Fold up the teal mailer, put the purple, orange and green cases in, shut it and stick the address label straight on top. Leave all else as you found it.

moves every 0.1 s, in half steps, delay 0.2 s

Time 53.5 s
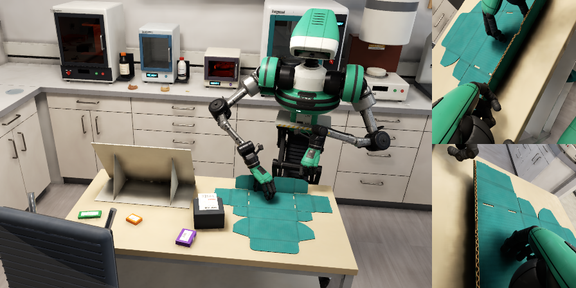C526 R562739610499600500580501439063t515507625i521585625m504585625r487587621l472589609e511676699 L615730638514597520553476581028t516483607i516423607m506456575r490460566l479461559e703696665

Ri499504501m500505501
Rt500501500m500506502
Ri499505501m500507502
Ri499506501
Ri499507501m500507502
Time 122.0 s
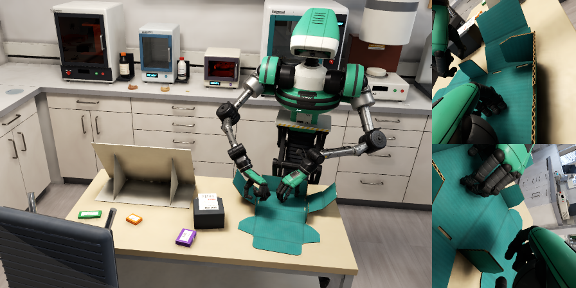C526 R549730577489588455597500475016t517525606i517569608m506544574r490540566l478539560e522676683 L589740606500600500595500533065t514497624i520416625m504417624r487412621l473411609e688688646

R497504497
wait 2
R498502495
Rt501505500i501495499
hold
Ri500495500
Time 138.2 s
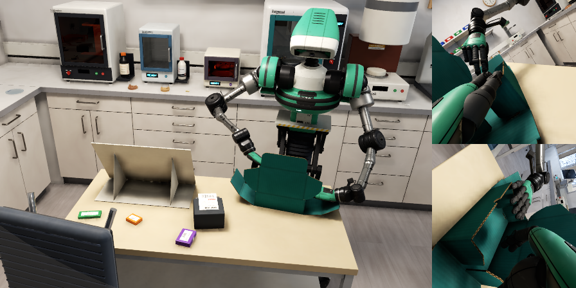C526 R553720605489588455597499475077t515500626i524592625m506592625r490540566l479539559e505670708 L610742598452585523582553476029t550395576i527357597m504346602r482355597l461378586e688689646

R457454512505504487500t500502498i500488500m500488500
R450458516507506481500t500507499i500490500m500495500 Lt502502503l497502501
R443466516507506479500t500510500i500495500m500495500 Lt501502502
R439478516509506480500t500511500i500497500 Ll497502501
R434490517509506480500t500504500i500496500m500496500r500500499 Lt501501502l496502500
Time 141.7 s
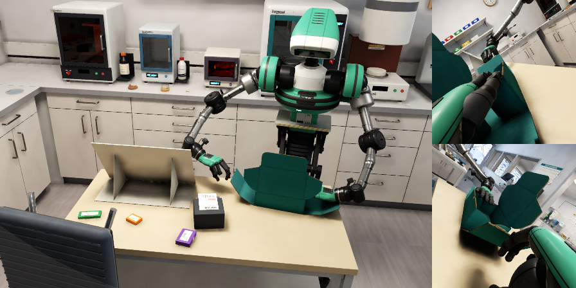C526 R515727622540588474573452451043t515518625i524576625m506576625r490540566l479539560e505671716 L610743599453585524582552477029t549395575i527357597m504346602r482355597l461377586e688689646

R512494491499496497500 Lt501502503l497502501
R531484484498492495500 Ll496502501
R546478478496490494500 Ll496502501
R549476477496490494500 Lt502502503
R549476477496490492500e503502486 Lt501502503l497502501
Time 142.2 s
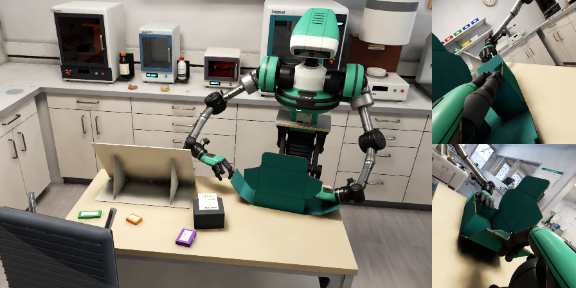C526 R520725620544586474573449455043t515518625i524576625m506576625r490540566l479539560e505672715 L610743599452585524582552476028t549395575i527357597m504346602r482355597l460377586e689689646

R549476477496490492500 Ll497502500
R556478475497486490500 Lt501502503l497501499
R566482471497482490500 Ll497501498
R574486467497478490500 Ll497500498
R575488468497476490500 Ll498500498
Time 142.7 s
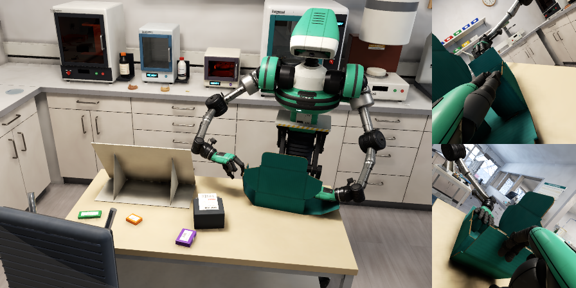C526 R535718615553582476574442466043t515518625i524576625m506576625r490540566l479539560e507674709 L610743599453585524582552476027t549394574i527357597m504346602r482355597l459376584e689689646

R576494472495482496500 Lt501504505l500500499
R575508476492492506500e514510484 Lt500503505
R560520486490500516500e501504503 Lt498503505l501502502
R539524493492504523500 Lt498502506
R526526499495506526500 Lt498503506l501501502
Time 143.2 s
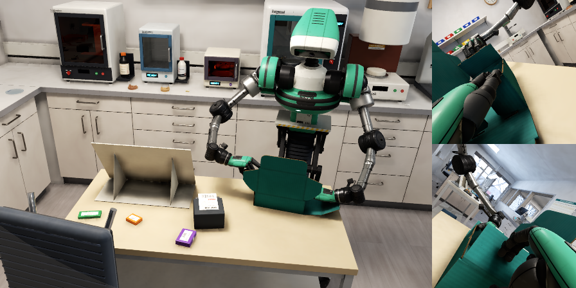C526 R553718609554581479578442478042t515518625i523575625m506576625r490540566l479539560e512678701 L610743599453585525582552478027t551394573i527357597m504346602r482355597l458376582e688689646

R522526499495508526500 Lt497503506l501501503
R519526500496506528500i501502501 Lt500504506
R513522498499504532500 Ll501502503
R508518496500504534500 Lt501504506l501503503
R508520496500504536500 Ll501503503
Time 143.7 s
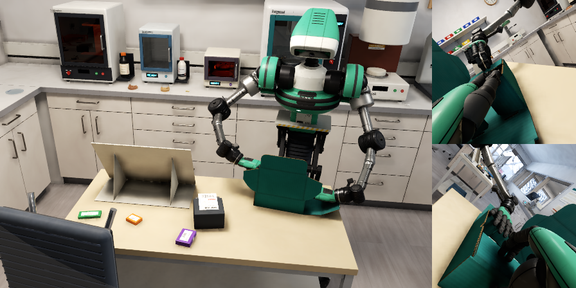C526 R558724609532591474589462476043t515518625i524577626m506576625r490540566l479539560e510676705 L610743599453585525582552478027t550394574i527357597m504346602r482355597l459376583e688689646

R506514496501502528500 Ll501502503
R503508497 Ll500499500
Ri500499500
Ri500498499 Ll500501502
Rt500502500m500499500 Lt499504506
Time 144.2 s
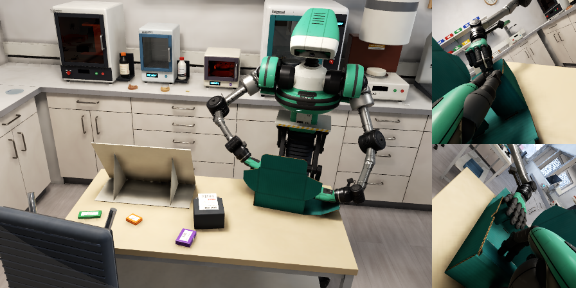C526 R559727608514595474594479474043t515518625i524577626m506576625r490540566l479539560e508673704 L610743599453585525582552478028t551394574i527357597m504346602r482355597l460375583e688689646

R499504497501500504500t500506500m500495500 Ll500503504
R496508499500500511500i499500500m500495500 Lt499504506l499504505
R494510498499500515500t500502499i499500500m500499499 Lt499503506l499504505
R494512498501500515500t501505499i499497500m500497499r500500499l500500499
R494512498501502515500t501506499m500497499r500500497l501500497 Lt499503506
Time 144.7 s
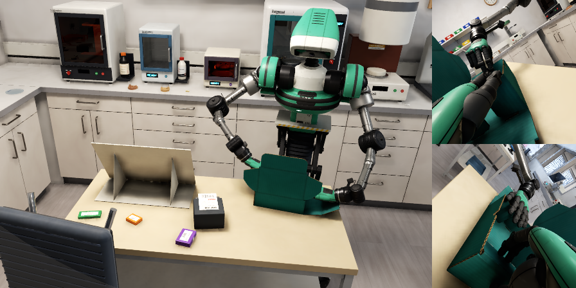C526 R558728609509596473595484474038t515522625i523577625m506574626r490540566l479539560e508672703 L610743599453585525582552477028t550395575i527357597m504346602r482355597l461377585e688689646

R494514498501502515500i500496500 Ll498503503
R494514500502500513500t500505499i500496500m500497499r500500497l501500497 Lt500504505
R494512498503500510500t500504499m500497499r500501498 Lt499503505
R494512498502500505500i500497500m500497500r500501498l500501498e498494495 Lt501504505
R494512498502500505500t500502500i500497500r500501498 Lt500503505
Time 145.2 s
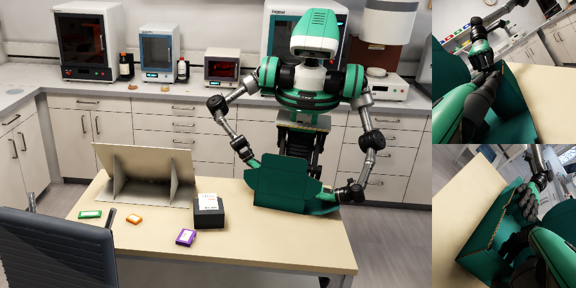C526 R557731609497597474596495473027t515529623i523572625m506570624r490540562l479539556e508672702 L610743599453585525582552477028t550395575i527357597m504346602r482355597l460378586e688689646

R494512498t500502500m500498500
R494510498502500505500t500502500i500497500m500497500
R494512498t500503500 Ll499502502
R496514499i500497500m500497500
Rt500503499i500496499m500497499l500500499 Ll499502501
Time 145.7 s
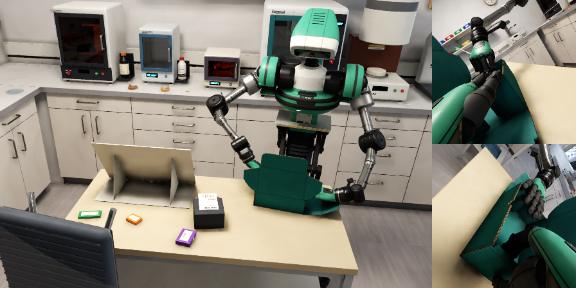C526 R556732609494597475596499473022t516532623i523570625m506568625r490541560l479540555e507671701 L610743599453585525582552477028t550395575i527357597m504346602r482355597l460378586e688689646

R497502497t500504499i500496499m500496499r499500500 L497502497500500500500l499501501
Rt500505499i500496499m500496499r500500499 Ll499501501
Rt500506498i500496499m500496499l500501499 Ll499502502
Rt500507498i499495499m500496499r500501498l500501498 Ll500499499
Rt500508498m500495499 L502506501l501498498
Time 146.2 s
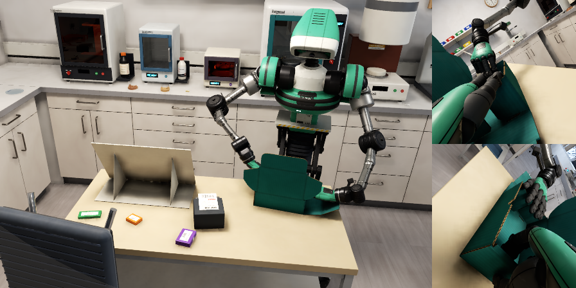C526 R556733609494597476596500474018t516534623i524568625m506566624r490542559l478540554e507671701 L610742598452584525582553477029t550396577i527357597m504346602r482355597l459379587e688689646

Rr499501498 Lt500502502
Rt501507498i500495499m499494499l500501499
Lt500501502
Ri500495499 Lt500501502
Rt501508498 Lt500500501
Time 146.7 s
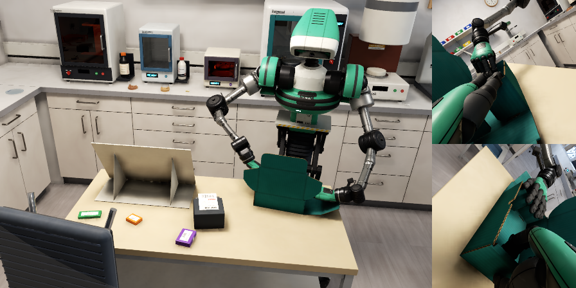C526 R556733609494597476596499473016t516535623i524567625m506565625r489543556l478542551e507671701 L610742598452584525582553478029t550396576i527357597m504346602r482355597l460378585e688689646

R498504499
R497512501498500499500 Lt501501500
R497518501497500501500
Lt501501500
R497516501 Lt501500501
Lt502500501
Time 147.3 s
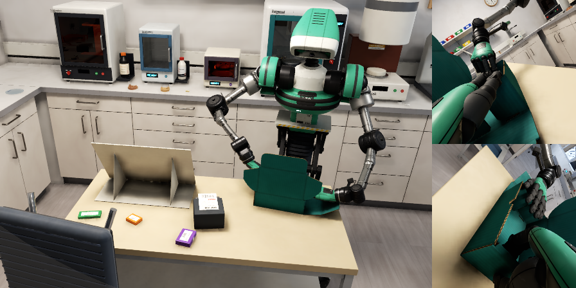C526 R556733609493596474596499474015t516535623i524566625m506564625r489543556l478542551e507671702 L610743599453584525582553477029t549395575i527357597m504346602r482355597l460378585e688689646

Lt501500501
Rt501513495i499494498m500493497
R497518501t502523490i498489497m500488495l501499501
R499518502t503524490i498489497r500499501
R499518502503502499500t503525489i499489497m499488495
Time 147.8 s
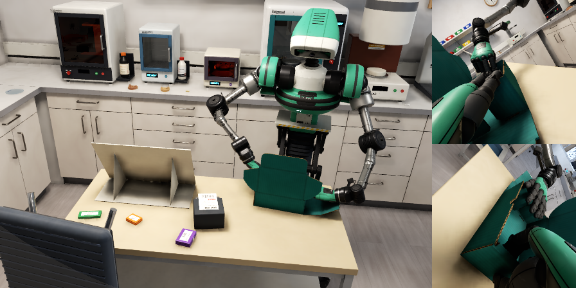C526 R556733609493596474596500474014t516535623i523565624m506564624r489543556l478542551e507671702 L610743599453584525582553477028t550394575i527357597m504346602r482355597l460377585e688689646

R499520502t503526488 Lt501501501
Rt503527488i499490497
Ri498488496m500488495 Lt502502501l500499500
Rt503528487r500499501l500500499 Lt504502501
Rt504529486i498487495m499487494 Lt506503501
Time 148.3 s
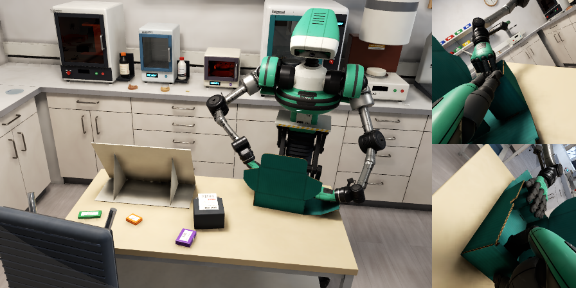C526 R556733609493596474596500473011t516536623i524563624m506562624r489543556l478541552e507671702 L610743599453584525582553477028t550394575i527357597m504346602r482355597l460377585e688689646

Lt504502501l500500499
Lt504502501l499500500
hold
Lt504502501l500501502
Lt502501500
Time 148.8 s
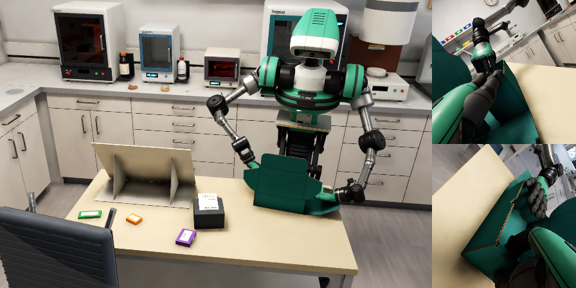C526 R556733609492596474596500473010t516536623i523562624m505561624r489544555l478541551e507671702 L610743599453584525582553478029t553395574i527357597m504346602r482355597l460375583e688689646

R499524502t503525489i499490497m500490496r501500500l501501500 Ll501503503
R499534502t502519493i499494498m501493497 Lt502501500l501503503
R499542502t501514495i499496499m501495498
Rt501512496i499498499m500497499 Lt502501501l500500499
R497542503t500510497i499500500m500499500 Lt502501501
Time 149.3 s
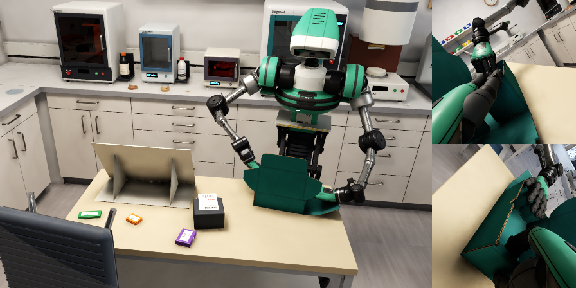C526 R556734609492596473596500473011t516534623i523561624m506560623r490544555l478542551e508672702 L610743599453585525582553477028t552395574i527357597m504346602r482355597l461378586e688689646

Rt500509497i500502500m500501500 Lt501501501
Rt500508498i501502501 Lt500500501
R495540507m500501500 Ll500499499
R495540507t500508498 Lt499500501
Ri500501500 Lt499501501l499499499
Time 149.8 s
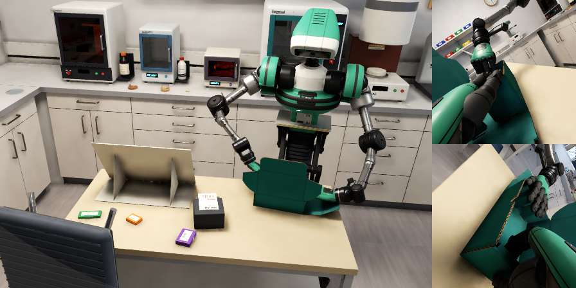C526 R556734608492596472596501473015t516532624i523562624m506561623r490543553l478542551e508672701 L610743599453584525582553477028t552395574i527357597m504346602r482355597l460378585e688689646

Rt500508498 Lt500501501l500500501
Lt499501501
Lt500501501l500500501
Lt499500501l500501501
Lt500500501l500501501
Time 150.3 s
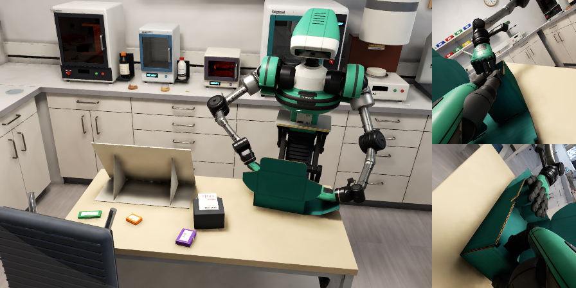C526 R556734608492596472596501473016t515531624i523563624m506561623r490543553l478542551e508672701 L610742599452584525582553477028t551395574i527357597m504346602r482355597l460376584e688689646

Rt500508498 Ll500502502
hold
Rm500500501
R494536506t501511497i500498500m500499500r500500503l500499501
R494524506t502519494i499494498m499495498 Lt498500501
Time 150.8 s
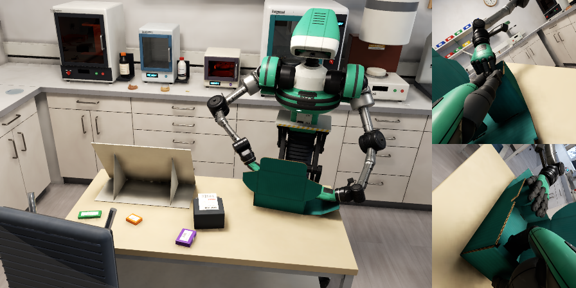C526 R556735608492596472596501473016t515531624i523563624m506561624r490543553l478542551e508672701 L610743599452584524582553477028t552395574i527357597m504346602r482355597l460377585e688689646

R495512507t502524491i499492497m499492496
R496500505l501500500
R499492504t503524491i499494499m500494498 Lt500501501
R501492503
Ri499494498m500494498
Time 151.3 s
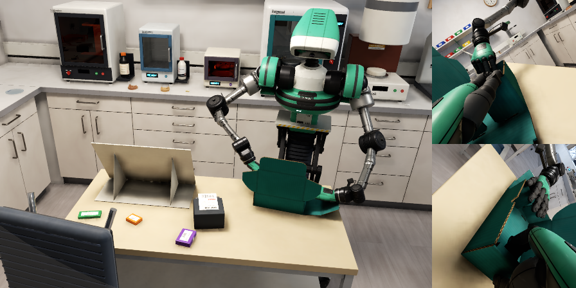C526 R556734609492596474596501473009t515534623i523559623m506558622r490544555l478541551e507671702 L610743598452584525582553477028t551395574i527357597m504346602r482355597l460377585e689689646

Rt502523491i500493498m500493498 Lt499501502
Rm500493497
R503498499m500493497
Rt501522491i499495498 Ll499500501
hold
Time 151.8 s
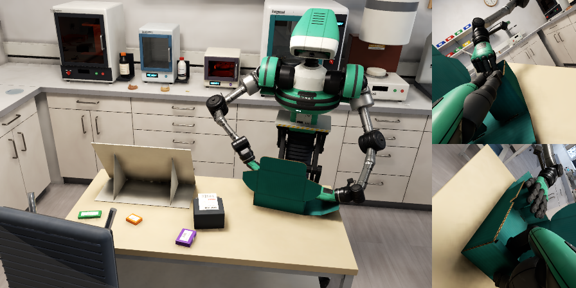C526 R556733609493596475596500473004t516537623i523556623m506556623r490544556l478541551e507671702 L610742598452584525582553477028t551395575i527357597m504346602r482355597l460377585e688689646

hold
Lt500500501l499500500
R503502499t501521491
R503514499t501520492i499496499m499495498 Ll500501501
R503526499t501519493i499497499 Lt500501500
R503532499t500519493m499496498 Lt499500500
R502532501t501519493 Lt499500500
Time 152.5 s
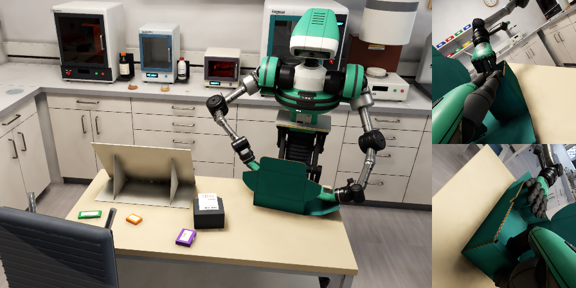C526 R556733609493596474596500473004t516536623i523556623m506556623r490544555l478541551e508672702 L610742599452584524582553477028t551395575i527357597m504346602r482355597l460376584e688689646

R502534501t501519493 Ll500501501
Ri500498499m500497499 Lt500500501
Rt501519493
Ll500501500
Lt501501501
Lt502501501
R501534503t500517494i500499500m500498499 Lt502502501l500499500
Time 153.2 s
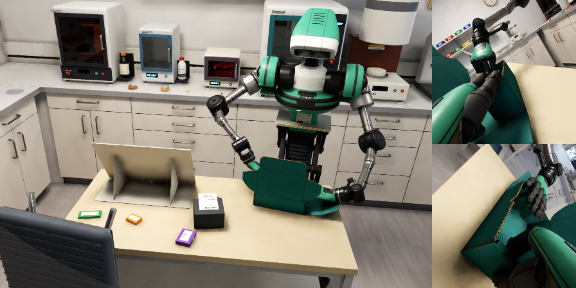C526 R556734609492596473596500473005t517536624i522556623m506555623r490544555l478541551e508672702 L610743599453585525582553477027t549394574i527357597m504346602r482355597l460378586e688689646

R501538503t500514495i500501500m500499499 Ll500499499
R501540503t500512496m501500500 Lt502502501l500499500
R499540502t500511497i500502501m500501501 Lt504502501
R499540502t500511497 Lt502501501
R499542504t499511497 Lt503501501l500501500
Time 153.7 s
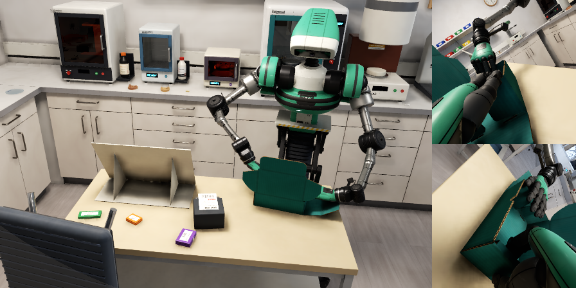C526 R556734609492596472596500473008t517534624i523557623m506556623r490543554l478541551e508672702 L610742599453584525582553477028t551395574i527357597m504346602r482355597l460376584e688689646

Rt499511497 Lt500501501
R499542504t499511497i500501500 Lt499500501l500501501
Lt499500501l500500499
Rt500511497m500501500 Lt500500501
Lt499500501
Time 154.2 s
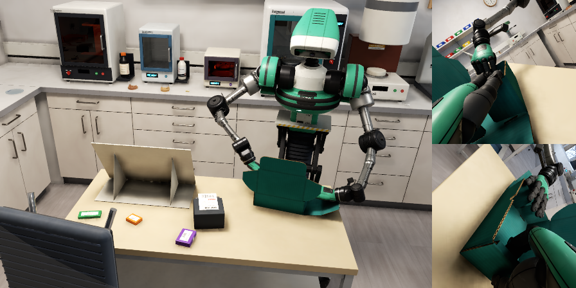C526 R556734608492596472596500473010t516532625i523559624m506557624r490543553l478541551e508672702 L610742599452584524582553477029t552395575i527357597m504346602r482355597l460378586e689689646

Rt500510497
Lt499500500l499499498
L499510496l499499497
L499518496l499499497
L498524495l499498496
L499526496l499498495
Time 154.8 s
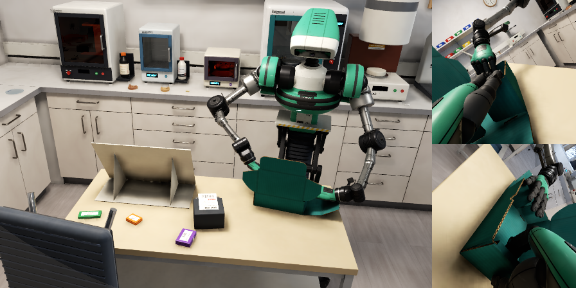C526 R556734608492596472596500473012t516532624i523559624m506558624r490543553l478541551e508672702 L610742599452584524582553477028t551395574i527357597m504346602r482355597l460378586e688689646

L499524497l498499496
L499524497t500501503l498498495
L499526497l497499496
Lt500502504l497499496
L499526497l497499495
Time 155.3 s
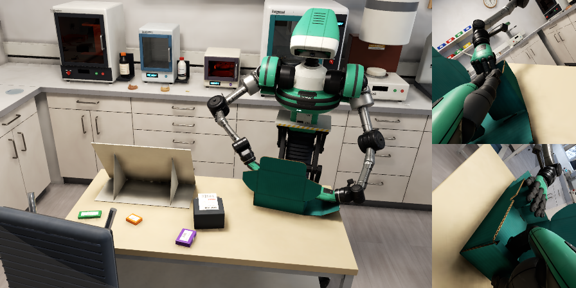C526 R556734608492596472596500473012t516532624i523559624m506558624r490543553l478541551e508672701 L610743599451584523581554476026t550393572i527357597m504346602r482355597l461374581e687689646

Lt502504505
Lt502503505
Lt501504507l500501500
Lt501505508l502503506
Lt503506509l502503507
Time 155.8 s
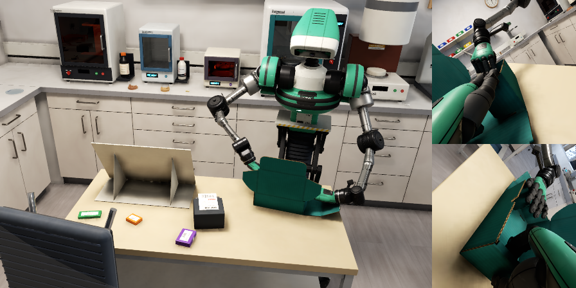C526 R556734608492596472596500473012t516532624i523559624m506558624r490543553l478541551e508672702 L610744599451584525581554478025t548392570i527357597m504346602r482355597l458372576e686689645

L498524499499502496500t505507509l502503507
L497530501503508492500
L499532504507512492500t505507508l500503504
L500534506510510491500l499504506
L502534507510506491500l498505506
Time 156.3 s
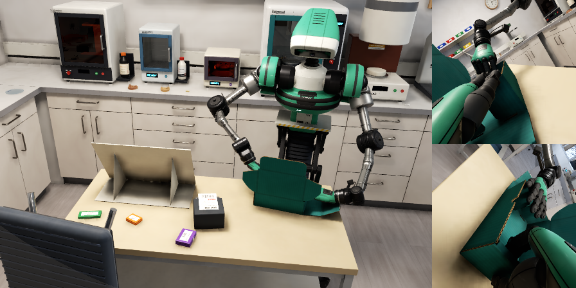C526 R556734608492596472596500473012t516532624i523559624m506558624r490543553l478541551e508672701 L610743599452583528580554476027t549394573i527357597m504346602r482355597l461373580e683688643

L502532507508504490500t504506507l497506507
L502532507508504490500l497506507
Ll497507507
L501530503t504505505l497506507
L501530503l497506506
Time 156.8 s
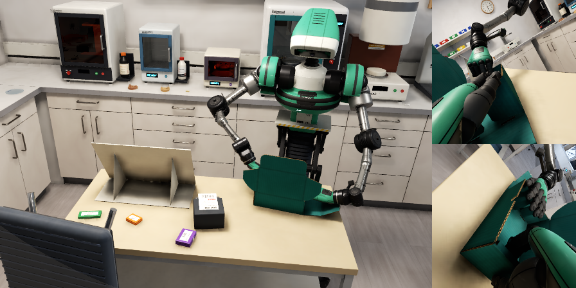C526 R556734608492596472596500473012t516532624i523559624m506558624r490543553l478541551e508672701 L609743600454582533579555474028t549395575i527357597m504346602r482355597l462376584e681687642

Lt503504505l497505505
L504530501507500492500t503503504l496505505
hold
L502530501t501502503
Ll497504504
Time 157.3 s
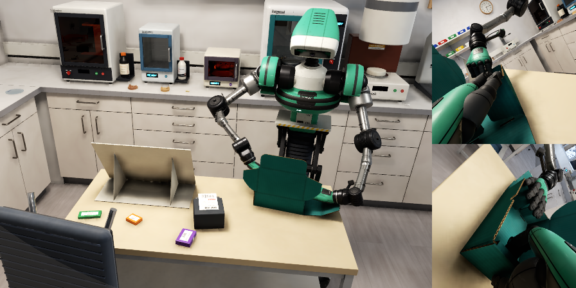C526 R556734608492596472596500473012t516532624i523559624m506558624r490543553l478541551e508672701 L610743600455583534579555473029t550395576i527357597m504346602r482355597l460378586e681687642

hold
L500536500t501502503
L501538498
L501540498t502502503
L503540499
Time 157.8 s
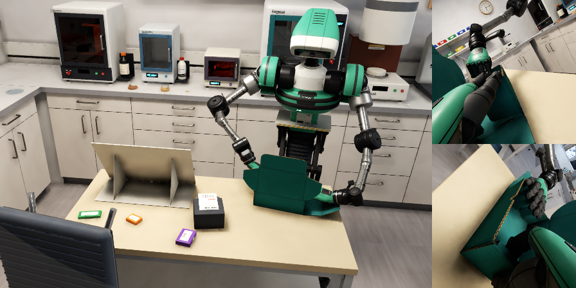C526 R556734608492596472596500473012t516532624i523559624m506558624r490543553l478541551e508672701 L609743600454582533579555473028t549394575i527357597m504346602r482355597l460377585e681687642

L503540499t502503504
hold
Lt502504505
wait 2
R496528505t500512497i500499500m500498500 Lt501504506
R496514505t501519494i500496499m500495498
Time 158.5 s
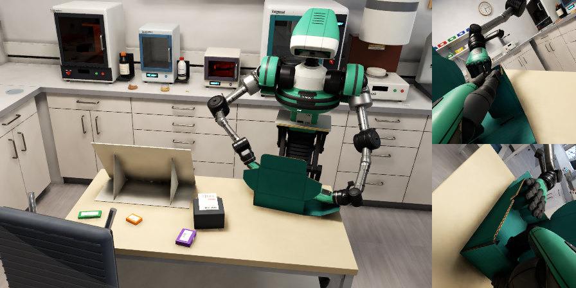C526 R556734608492596472596500473012t516532624i523559624m506558624r490543553l478541551e508672701 L609743600454583532579555472027t550394573i527357597m504346602r482355597l460377585e680687642

R499502504t501521493i500494498m500494497 L504538499
R499494502t502521493i499493498m500493497
R500492500m500492497
L506536502t500504507l495506506
Rt502519493i500495498
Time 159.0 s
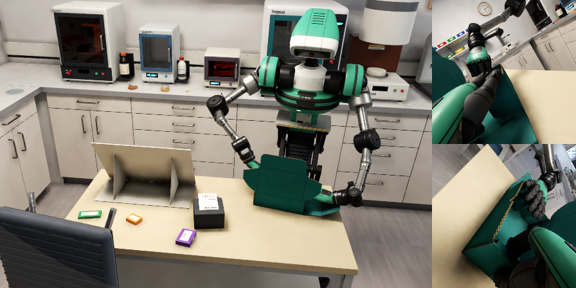C526 R556733610493596474596500473005t515537624i523557624m506556624r490544556l478541551e508672702 L609743600454583532578555471027t550394573i527357597m504346602r482355597l461376584e681687642

hold
Lt501505507l495506506
Lt502505507
hold
Ll495507506
R501506496 Lt503506506l494507506
R501518496
R501530496 Ll495506506
